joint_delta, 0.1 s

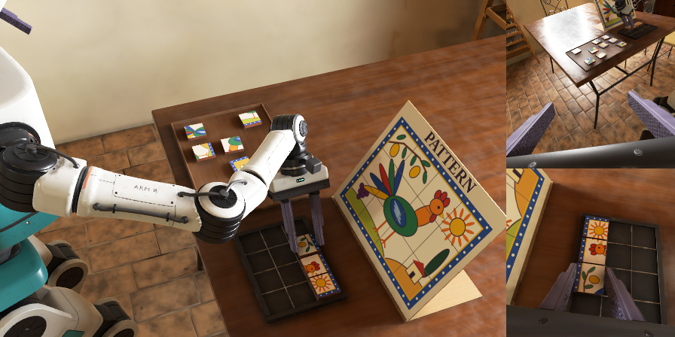R joints 68 44 -77 69 -126 105 136, 495 -465 38, -21 -49 -85, -92 39 0, 49. L joints -42 39 74 128 -61 92 -51, 274 363 237, 52 -66 -55, -79 -61 -2, 128. Torso joints 316. Camera -107 -948 1066, 47 51 -72, 74 -67 0

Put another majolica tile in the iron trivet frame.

R495498499496498492501491
